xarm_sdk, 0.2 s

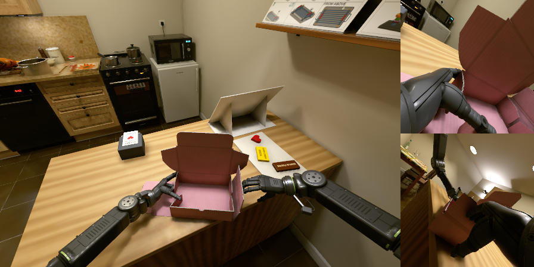R 440 -216 935, 12 54 -83, 18 81 55, 70, tips 13 -2 105, 18 80 105, 4 80 105, -10 81 102, -23 79 90. L 522 48 895, -1 -98 -19, -100 0 7, 81, tips 24 25 97, 19 -112 90, 3 -109 100, -8 -31 49, -18 -32 45. Base. Head -4 39. Camera 137 -7 1485, 78 -5 -63, -7 -100 0
right.set_servo_cartesian([440.1, -215.6, 935.4, 146.3, -0.2, 167.6])
right.set_gripper_position(735)
right.move_thumb(13.0, -2.3, 104.8)
right.move_index(17.5, 79.7, 105.5)
right.move_middle(3.5, 80.3, 105.3)
right.move_ring(-10.3, 81.4, 102.2)
right.move_little(-23.2, 79.0, 90.2)
left.set_servo_cartesian([522.1, 48.2, 895.4, 160.4, -78.4, -70.5])
left.set_gripper_position(850)
left.move_thumb(24.1, 24.7, 96.7)
left.move_index(19.4, -112.4, 90.2)
left.move_middle(3.2, -109.0, 100.4)
left.move_ring(-8.4, -31.5, 49.5)
left.move_little(-18.1, -31.5, 45.4)
base.move(0.0, 0.0, 0.0)
head.move(-3.8, 39.0)

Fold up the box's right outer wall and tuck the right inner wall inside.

right.set_servo_cartesian([451.2, -189.8, 938.3, 144.2, 0.0, 168.8])
right.set_gripper_position(752)
right.move_thumb(13.7, -2.5, 104.8)
right.move_index(17.6, 80.8, 105.6)
right.move_middle(3.5, 82.5, 105.0)
right.move_ring(-10.2, 81.7, 102.2)
right.move_little(-23.7, 81.3, 89.3)
left.set_servo_cartesian([521.5, 46.6, 891.6, 165.4, -78.8, -75.5])
left.move_thumb(6.7, 23.5, 96.8)
left.move_index(18.9, -110.7, 91.9)
left.move_middle(3.5, -109.0, 100.3)
left.move_ring(-8.6, -31.6, 49.1)
left.move_little(-17.1, -32.2, 45.6)
base.move(0.1, 0.0, 0.0)
